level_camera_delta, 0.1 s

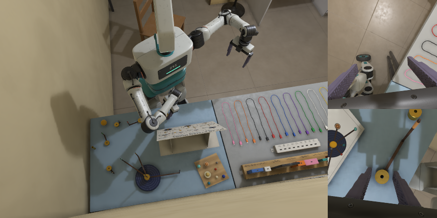R -55 1376 563, -30 94 -18, -52 0 86, 55. L 442 1128 865, 0 100 0, 68 0 -74, 128. Base. Camera 1395, -5 91 41, 100 5 0

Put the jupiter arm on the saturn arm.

R500502500500500500500 L500500500 B500500500
